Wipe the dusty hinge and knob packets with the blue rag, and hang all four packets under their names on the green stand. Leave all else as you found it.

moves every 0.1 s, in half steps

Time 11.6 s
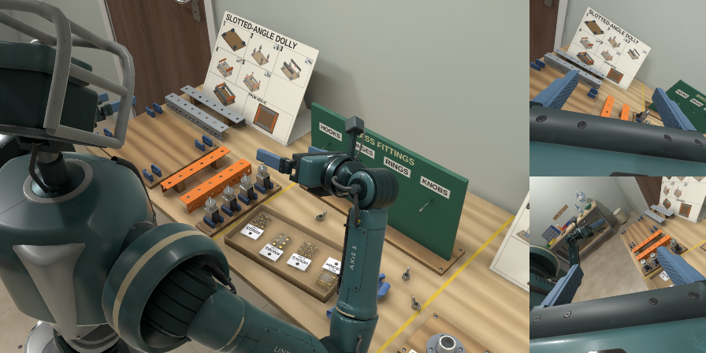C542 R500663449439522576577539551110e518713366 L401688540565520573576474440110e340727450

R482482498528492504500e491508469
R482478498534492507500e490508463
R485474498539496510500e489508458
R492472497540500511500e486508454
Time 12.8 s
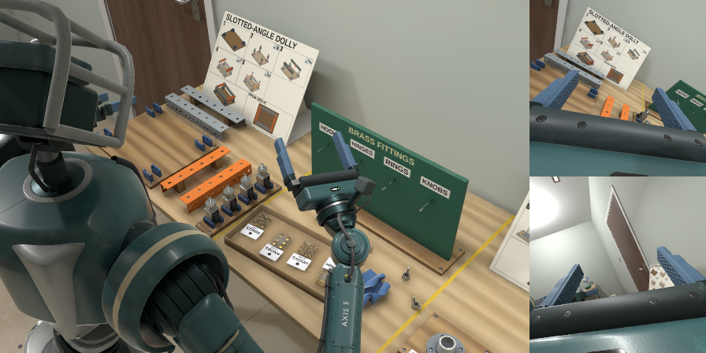C542 R514658450479456587591525534110e509712335 L401688540565520573576474440110e340727450

R580600508474558512500e486478447
R574622499461554509500
R563642490449548506500e490472456
R547654477441542503500e492470460
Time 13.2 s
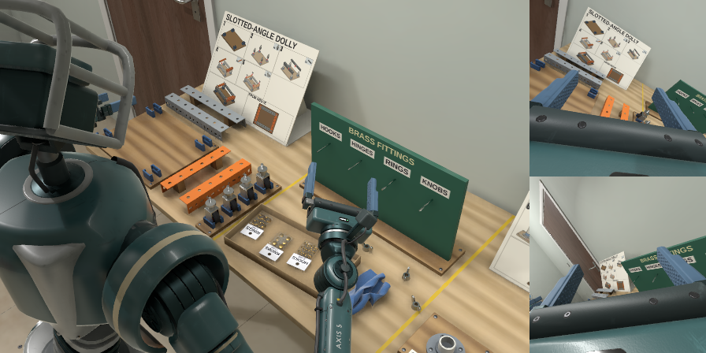C542 R530684450519481596593535488110e506707324 L401688540565520573576474440110e340727450

R527660465433532501500e494470464
R512656451433522498500e497470467
R498648442433514501500e498470473
R487634438436508500500e499472478
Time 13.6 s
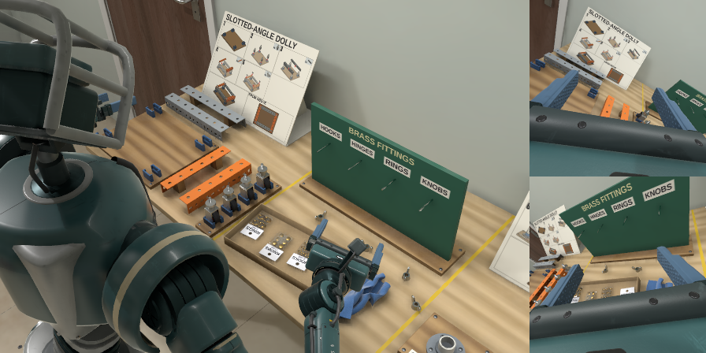C542 R533718441537528589588521457110e505701317 L401688540565520573576474440110e340727450

R479616435441502501500e502476482
R475598437448498503500e502480485
R476576445458496502500e502482489
R479556454467494503500e501486491
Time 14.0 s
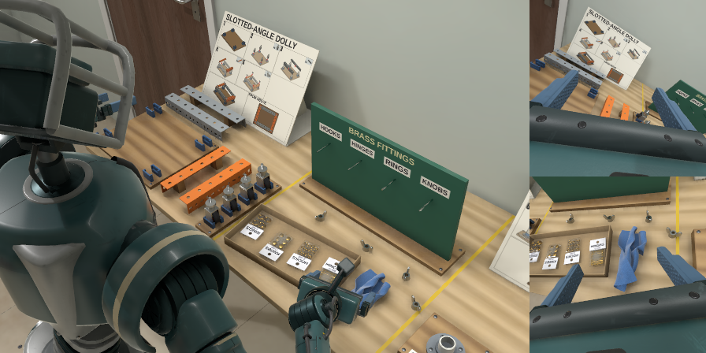C542 R528740428536560572588504453110e504697313 L401688540565520573576474440110e340727450

R485538467477496502500e501490494
R492520483487498502500e503496499
hold
R498500499
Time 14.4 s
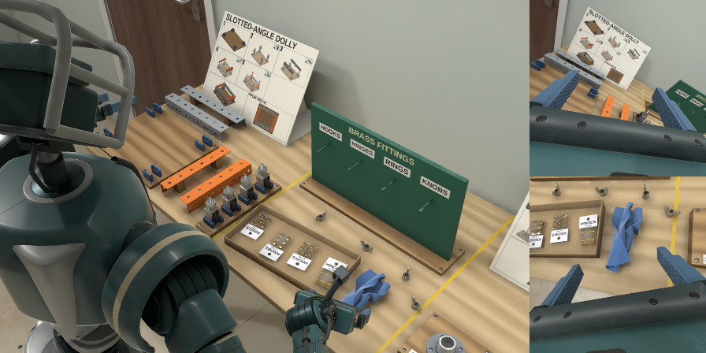C542 R526745423533568565589500454110e505696313 L401688540565520573576474440110e340727450

hold
hold
R509504508500504500495 L524512489501508506492
R517510518501510498486 L551524475500518512477
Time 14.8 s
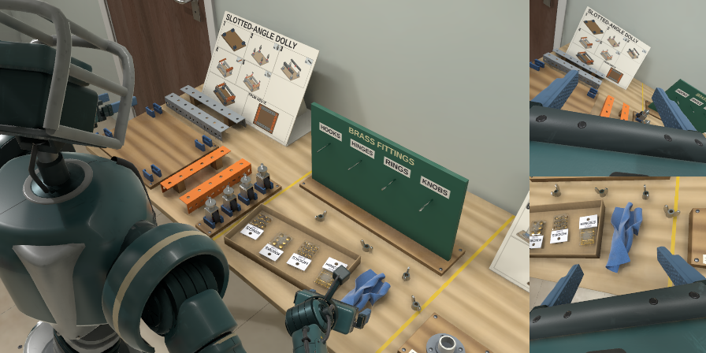C542 R526745423534568565589500453109e504697313 L403689539566520572575475438107e340727450

R527516529502516497500 L577538463501528517500
R532520536505522496487 L596548452501536522473
R536520541505524496500 L606552443501538524500
R537522542505524496489e467572560 L610552441502540527476
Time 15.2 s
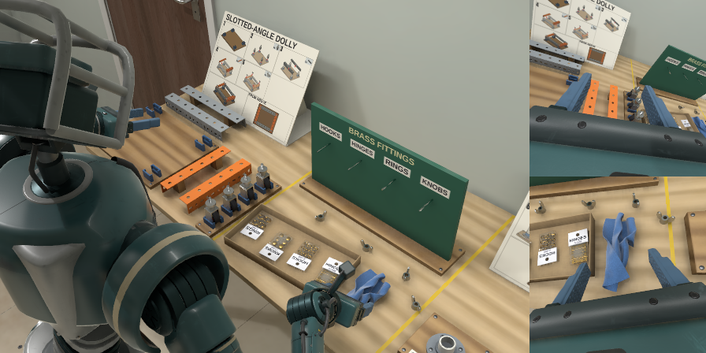C542 R533749431545565561581500441087e500711322 L423698529578531555561486422071e339726455

R537522542505524496500e467566564 L607554442500540526500
R536524541505524496492e470558566 L604556442501540524481
R533528537504520498500e476546561 L603556444502540523500
R529532530502516497500e480534551 L601554443501540522485
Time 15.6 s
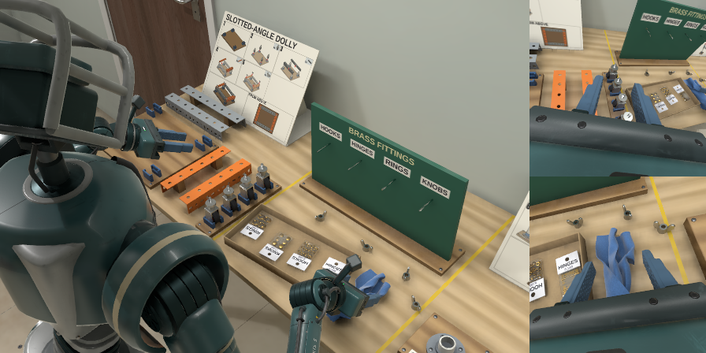C542 R541755440556562554570500428070e494724336 L445710517584545532537497407043e344726469

R520534522501510498500 L598554445500540519500
R511534512 L594556448502540515490
R507530507 L591556448502540513500
R506524506500500500460 L588554449501538510495
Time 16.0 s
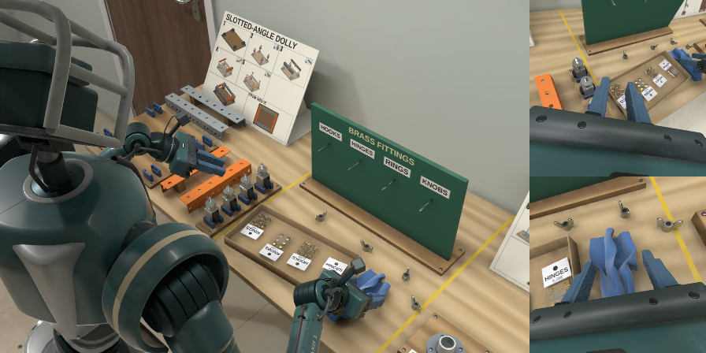C542 R544762443559562552566500425070e492727342 L466721505583555508509501400024e357726480

R505514503500500500460 L586556452502538508500
R502504501500500500460 L583556453500538507494
R500500500500500500460 L582554452499538506500
R500500500500500500490 L582554452500538504496
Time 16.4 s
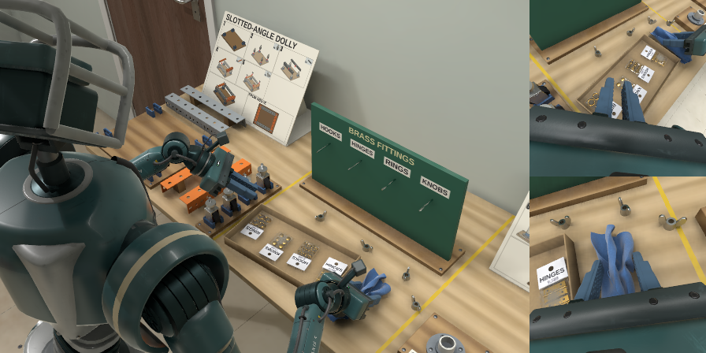C542 R544764444559562552566500425040e491727342 L484733494579560485480501402013e372727485

R500500500500500500490 L582554455501538506500e588498506
R500500500500500500490 L582554455501538506500
R500500500500500500490 L581554454500536504500
R500500500500500500490 L574552457500534504491
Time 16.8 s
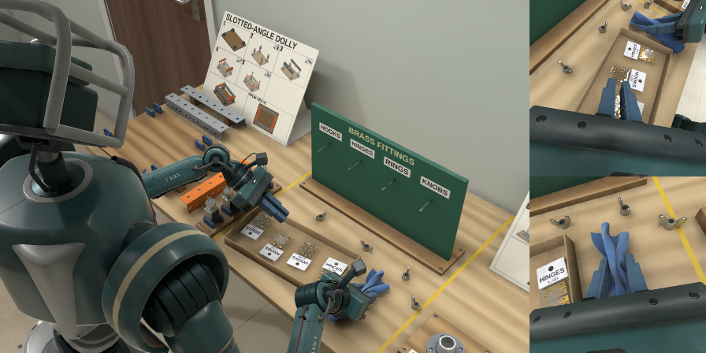C542 R544764444559562552566499425026e491727342 L502745484569563464454501411009e392725486

R500500500500500500490 L562542465501528503500
R500500500500500500490 L546528475501522503500
R500500500500500500492 L523514486501512503500
R500500500500500500494
